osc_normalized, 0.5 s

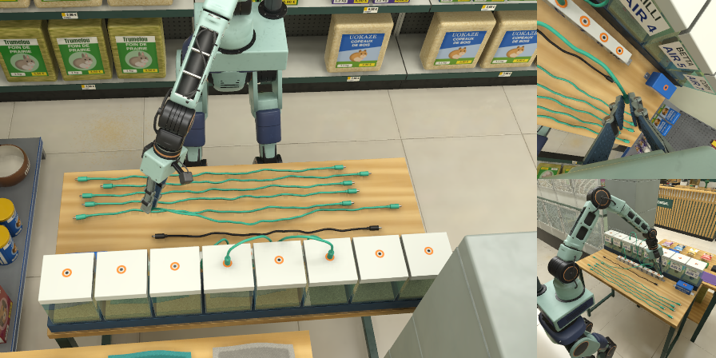R 571 -230 954, 19 -30 -94, 75 -57 33, 12. Camera 1407 -89 2280, -56 10 -82, 9 99 6

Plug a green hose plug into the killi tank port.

[0.099, 0.115, 0.183, 0.331, -0.313, -0.334, 1.00]
